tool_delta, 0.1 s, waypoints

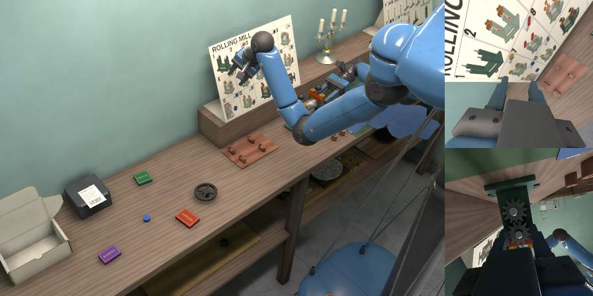R 428 1117 1567, -74 29 -61, 63 -1 -77, 47. L 61 906 1400, -33 85 42, 74 51 -43, 44. Base. Camera 1224, 1 67 74, 100 -1 0

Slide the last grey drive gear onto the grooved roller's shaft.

R500500502500500500490 L500500500499500500500 B500500500
